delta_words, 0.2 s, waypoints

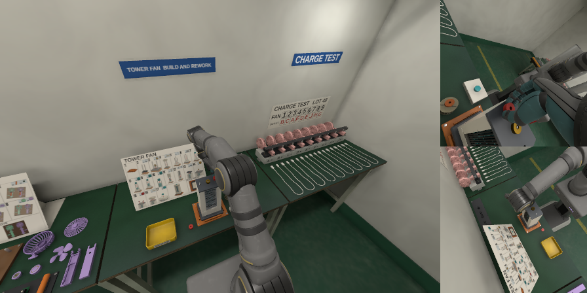R -19 521 455, 0 100 0, 68 0 -73, 13, tips 12 25 104, 20 49 105, 6 52 105. Base. Camera 776, 0 60 80, 100 0 0

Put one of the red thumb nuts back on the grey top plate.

R up 2 ccw 3 close 1t500499500i500501500m500501500 B500500500
